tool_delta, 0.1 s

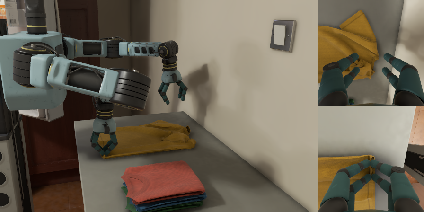R -201 489 972, -6 100 -3, -96 -7 -29, 0, tips 19 -9 128, 19 5 127, -19 8 129, -19 -6 128. L 72 353 1222, 14 99 6, 94 -15 30, 54, tips 19 35 131, 19 -35 131, -19 -35 131, -19 35 131. Base. Camera 1292, 1 30 95, 100 -2 0

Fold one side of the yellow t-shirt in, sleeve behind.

R500500500500500500500t500516492i500477485m500474483r500524485 L488504503496503518502t500501500i500499500m500499500r500501500
